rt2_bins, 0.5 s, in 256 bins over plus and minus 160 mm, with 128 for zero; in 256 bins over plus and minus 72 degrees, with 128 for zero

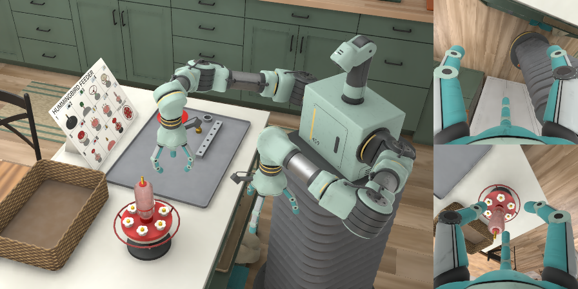R 573 -144 337, 0 0 -100, 42 91 0, 73, tips 0 -45 147, 39 22 146, -39 22 147. L 427 143 325, 0 0 -100, 0 -100 0, 142, tips 0 82 147, 71 -41 147, -71 -41 147. Base. Camera 1052 943 1362, -39 -67 -63, -87 49 1

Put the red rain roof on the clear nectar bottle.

0 130 127 127 128 128 128 124 128 128 128 128 128 128 128 128 128 130 127 127 128 128 128 0 128 128 128 128 128 128 128 128 128 98 92 136
